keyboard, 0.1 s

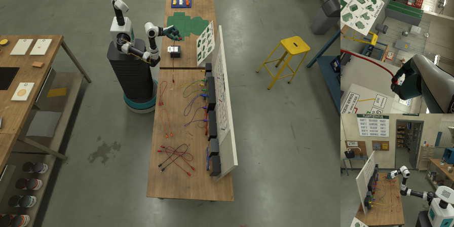R 20 963 1155, 82 40 -40, 46 -4 89, 2, tips 15 36 123, 16 60 125, 7 45 62, -10 42 56, -22 42 51. Base. Camera 1562, -4 88 47, 100 5 0

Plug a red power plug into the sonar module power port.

> d1 r19 k1 q5 l1 x2
